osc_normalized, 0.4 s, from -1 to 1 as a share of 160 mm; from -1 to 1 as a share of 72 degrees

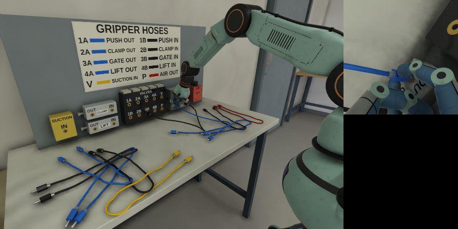R 710 -74 56, 41 1 -91, 91 0 41, 20, tips 0 29 102, 12 -3 141, -12 -4 141. Base. Camera -55 592 413, 72 -59 -37, -64 -77 -1

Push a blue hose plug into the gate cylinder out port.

[0.035, -0.003, 0.008, 0.000, 0.000, 0.000, 0.77, 0.000, 0.000, 0.000, 0.000, 0.000, 0.000, 0.000, 0.000, 0.000, 0.000, 0.000, 0.000]
